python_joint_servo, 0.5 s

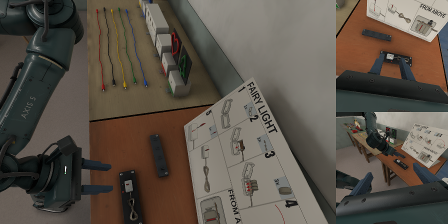R joints 6 40 17 127 -75 82 -51, 373 -196 1070, 28 90 -34, 95 -22 21, 110. L joints 91 20 -112 112 41 -94 -56, 490 96 926, 68 29 -68, 39 -92 1, 42. Torso joints 403. Base. Camera 606 -29 1390, 0 61 -79, 98 15 12
right.servo_j([0.096, 0.692, 0.293, 2.215, -1.316, 1.424, -0.894])
right.gripper.move(0.110)
left.servo_j([1.583, 0.348, -1.960, 1.961, 0.708, -1.642, -0.986])
left.gripper.move(0.042)
torso.move(0.403)
base.move(0.000, 0.000, 0.000)

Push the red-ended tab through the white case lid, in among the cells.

right.servo_j([0.095, 0.689, 0.294, 2.215, -1.319, 1.426, -0.895])
left.servo_j([1.634, 0.328, -1.920, 2.039, 0.783, -1.722, -0.954])
left.gripper.move(0.060)
torso.move(0.404)
